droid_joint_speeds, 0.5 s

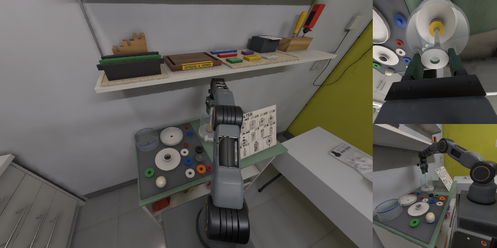R joints 25 49 51 0 80 -25, 599 -256 239, -1 0 -100, -1 -100 0, 55. Torso joints 511. Base. Camera 18 138 745, 69 -25 -68, -33 -94 0

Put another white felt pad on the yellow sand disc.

[0.01, 0.07, -0.08, 0.00, 0.02, -0.01, 0.52, 0.000, 0.000, 0.000, 0.000]
